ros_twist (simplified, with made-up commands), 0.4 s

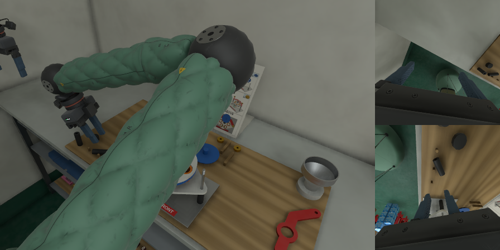R 638 7 117, 4 -39 -92, 99 11 -1, 33. L 714 405 237, 0 0 -100, 0 -100 0, 110. Base. Camera 167 -450 647, 75 24 -62, 33 -94 4

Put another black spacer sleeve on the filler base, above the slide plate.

right_twist: {linear: {x: 0.012, y: 0.120, z: -0.136}, angular: {x: -0.11, y: -0.02, z: 0.40}}
right_gripper: {position: 0.033}
left_twist: {linear: {x: 0.000, y: 0.001, z: 0.000}, angular: {x: 0.00, y: 0.00, z: 0.00}}
left_gripper: {position: 0.110}
cmd_vel: {linear: {x: 0.000, y: 0.000}, angular: {z: 0.000}}
